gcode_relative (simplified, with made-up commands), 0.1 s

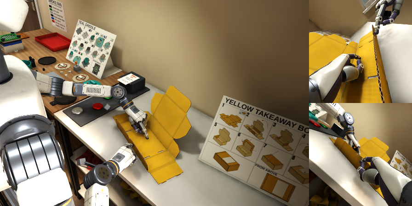R 381 -61 819, 46 22 -86, 77 37 51, 0, tips 32 78 95, 30 108 122, 5 40 64, -10 38 59, -22 38 54. L 528 76 792, 7 -25 -96, -26 93 -26, 0, tips 33 -78 95, 29 -111 121, 5 -40 64, -10 -38 59, -22 -38 55. Base. Camera 72 -609 1575, 50 64 -59, 81 -58 6

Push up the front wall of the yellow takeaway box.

T1 G91 G1 X9.4 Y-1.2 Z0.7 A-1.3 B2.4 C-0.1 S0.0
